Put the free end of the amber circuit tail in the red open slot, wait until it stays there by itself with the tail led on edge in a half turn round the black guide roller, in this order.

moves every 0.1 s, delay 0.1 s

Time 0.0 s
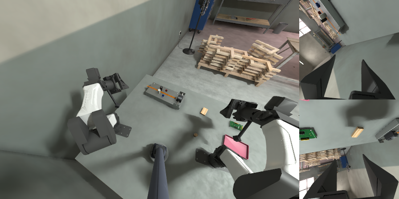C554 R611629319502565576400496506075 L455628366547552571420559509075

hold
L502500501498499499500
L505501502495497497500
L511502505491492494500
L519502509486488491500
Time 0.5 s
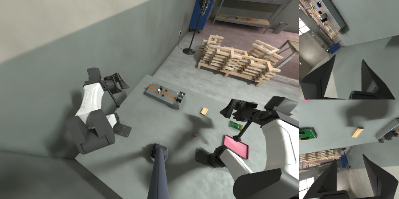C554 R611629319502565576400496506075 L457628366547554570421562505075

L525503512484484489500
L530505514483482488500
L533508516485481487500
L536512519486480487489
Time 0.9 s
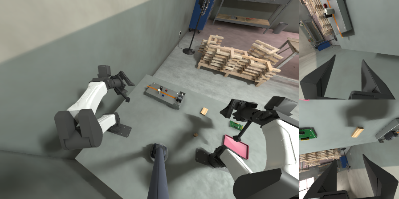C554 R611629319502565576400496506075 L467630370542562567433571476075

L538517522488478486500
L539520526490477485489
L536522528492480486500
L530522528495484489488
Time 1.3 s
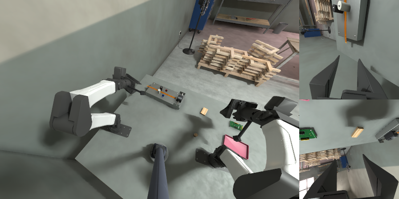C554 R611629319502565576400496506075 L481636379535565568458575449053

L522520524497489492500
L514515517498494495489
L508510511
L504504507
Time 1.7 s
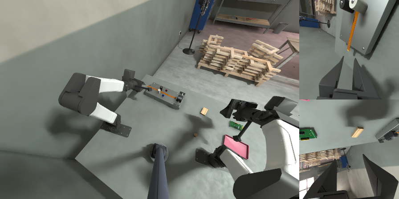C554 R611629319502565576400496506075 L489643387533565569472576442030

L502501505501499500500
L501499503
hold
hold
L505504509
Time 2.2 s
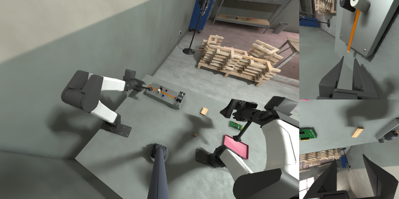C554 R611629319502565576400496506075 L489644388532565569472576442030

L510508516
L512510519
L510510517
L507507511
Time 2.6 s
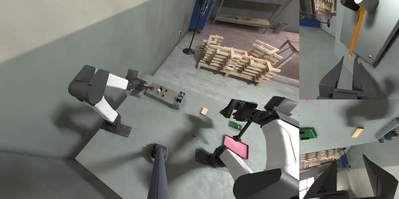C554 R611629319502565576400496506075 L493647393532564569472576442030

L504504507500500500470
hold
hold
hold
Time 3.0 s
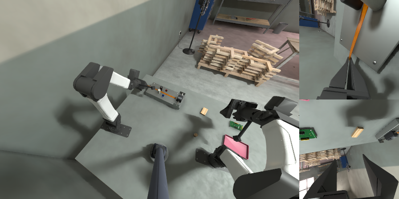C554 R611629319502565576400496506075 L494649395532565569472576441000

L500499501
L500498500499500502500
L500497500496501504500
L501495500491503509500
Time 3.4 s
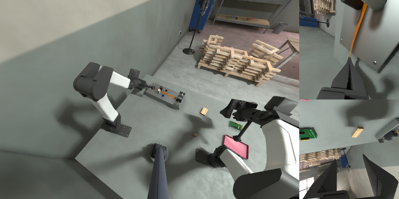C554 R611629319502565576400496506075 L494649395531567568471574440000

L503493500486507514500
L505492500483512518500
L505493500481517521500
L506495503481523523500
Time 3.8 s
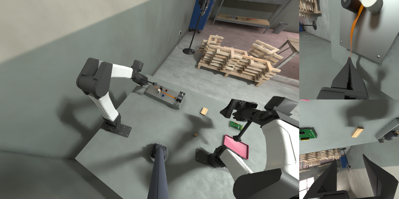C554 R611629319502565576400496506075 L496646395525582552452557433000

L507496505482528523500
L507498505486532522500
L507499504490533519500
L506500502494527514500
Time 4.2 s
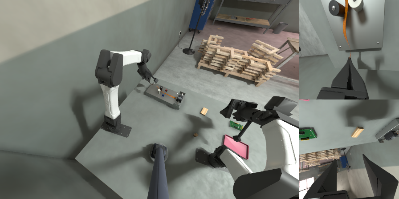C554 R611629319502565576400496506075 L499644398513595527418526449000

L504500502497519509500
L502501501499510505500
hold
hold
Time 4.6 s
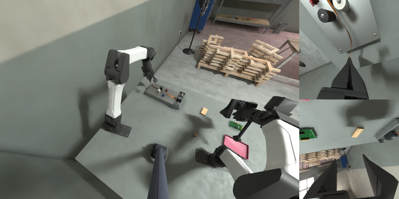C554 R611629319502565576400496506075 L500644398509597521407515468000

L499500499499501501500
hold
hold
hold
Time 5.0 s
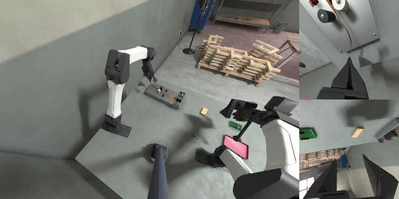C554 R611629319502565576400496506075 L500644398509597521406515468000

L502502501500506502500
L504502502500512504500
L509502504500522507500
L512502505501532509500
L515503505502539509500
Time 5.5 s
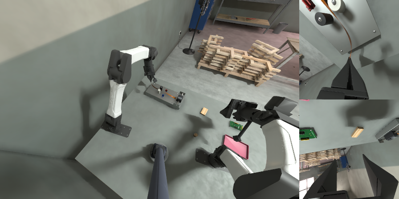C554 R611629319502565576400496506075 L502644399507598520402511482000

L517504503502541507500
L518503501502542505500
L519501498503543504500
L522500495502543503500
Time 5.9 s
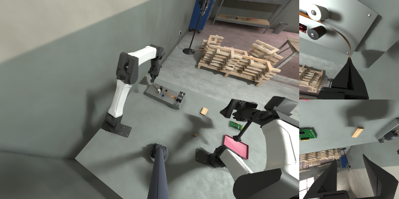C554 R611629319502565576400496506075 L509645401509598519406502533000

L525501492502543502500
L528501490502543502500
L529501487502543502500
L528500483502543502500
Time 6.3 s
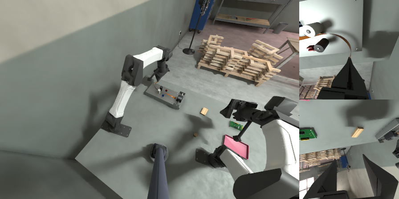C554 R611629319502565576400496506075 L518645399516597516438497578000

L527498479502542503500
L524496475502539504500
L520494472502537505500
L517495470502534506500
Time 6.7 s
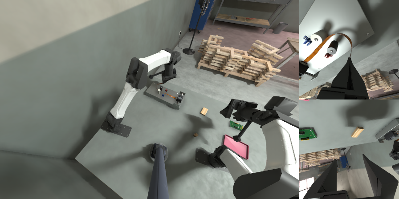C554 R611629319502565576400496506075 L528644392519598510487493599000

L515497470501531505500
L511499474501525505500
L507500480501518504500
L504499487501512503500
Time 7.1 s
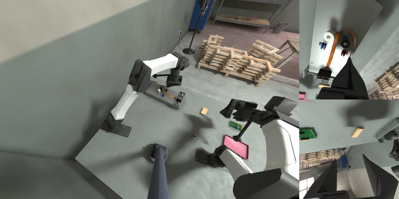C554 R611629319502565576400496506075 L534643381515599505528491596000

L502499492500507502500
L501500496
L500501499
hold
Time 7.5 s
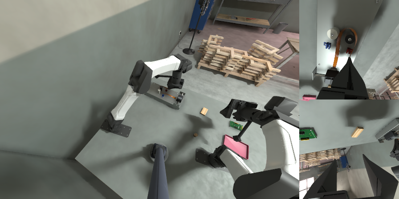C554 R611629319502565576400496506075 L535644377513599503538492592000

hold
L501503498
L503505496
L503506496
L502506497
L500507499
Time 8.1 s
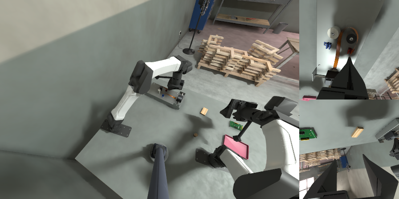C554 R611629319502565576400496506075 L536645376513599503539492592000

L500506500
L500507501
L500507501
L500505501
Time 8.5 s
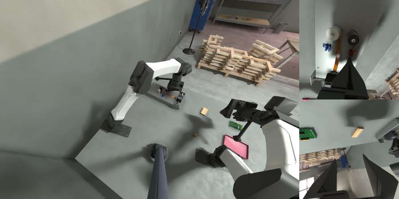C554 R611629319502565576400496506075 L536649376512599503539493592000

L500504501
hold
L501503501
hold
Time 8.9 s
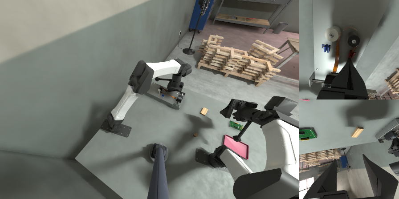C554 R611629319502565576400496506075 L536650376513599503539492592000

hold
L501503501500500500516
hold
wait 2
L498502498
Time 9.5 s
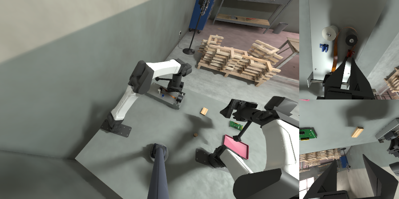C554 R611629319502565576400496506075 L537649377513599504539491592016

L498499498499500500500
L497491497501500498500
L495480496504500494500
L494468496508500489508
L491461494512500483500
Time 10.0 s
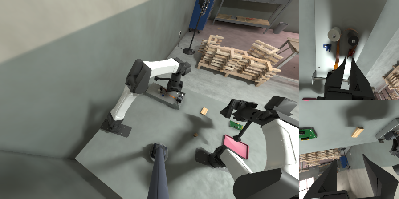C554 R611629319502565576400496506075 L535645376518598508538486591016

L485458491515500479540
L479459485518500476540
L475464481518500475530
L473469480517500477500
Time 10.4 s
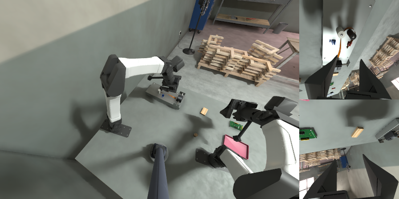C554 R611629319502565576400496506075 L529629371544586526531458586074

L477478483514499481500
L483486488510499487500
L490493493506499492500
hold
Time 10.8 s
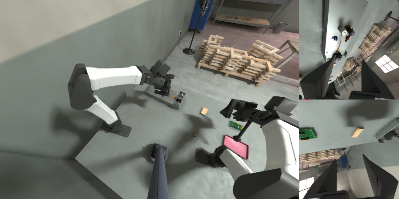C554 R611629319502565576400496506075 L522622365561569539519440577075

hold
hold
hold
hold
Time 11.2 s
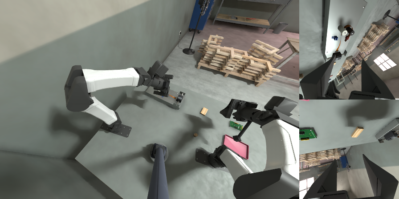C554 R611629319502565576400496506075 L521621365562567540518438577075

hold
hold
hold
hold
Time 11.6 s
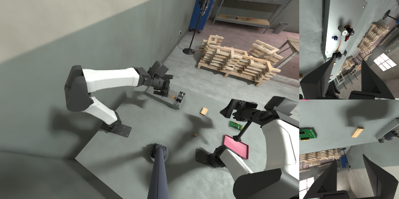C554 R611629319502565576400496506075 L521621365562567540518438577075

hold
hold
hold
hold
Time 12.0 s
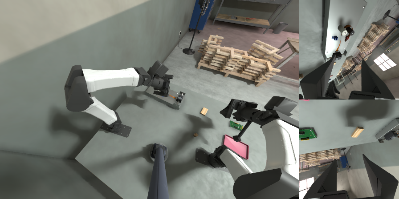C554 R611629319502565576400496506075 L521621365562567540518438577075

hold
hold
hold
hold
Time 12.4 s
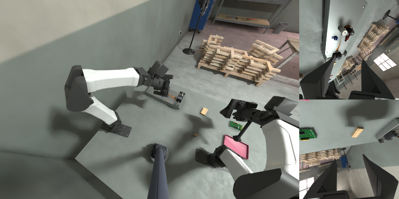C554 R611629319502565576400496506075 L521621365562567540518438577075

hold
hold
hold
hold
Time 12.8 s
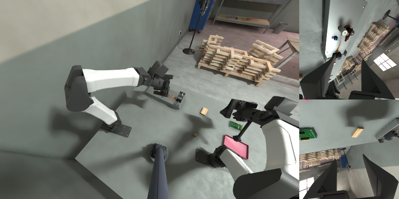C554 R611629319502565576400496506075 L521621365562567540518438577075

hold
hold
hold
hold
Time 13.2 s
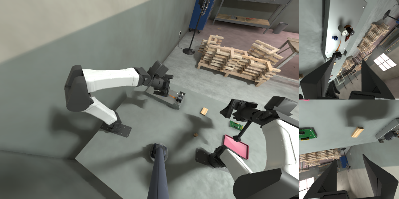C554 R611629319502565576400496506075 L521621365562567540518438577075

hold
hold
hold
hold
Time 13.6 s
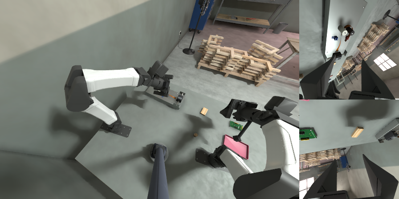C554 R611629319502565576400496506075 L521621365562567540518438577075

hold
hold
hold
hold
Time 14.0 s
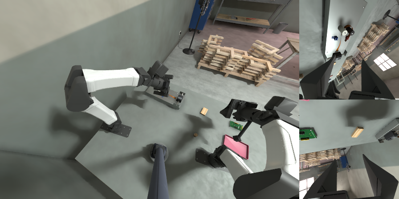C554 R611629319502565576400496506075 L521621365562567540518438577075

hold
hold
hold
hold
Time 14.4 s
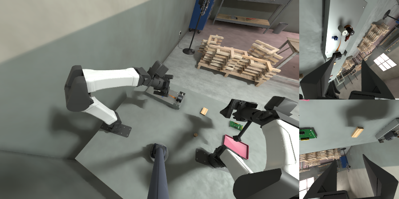C554 R611629319502565576400496506075 L521621365562567540518438577075

done
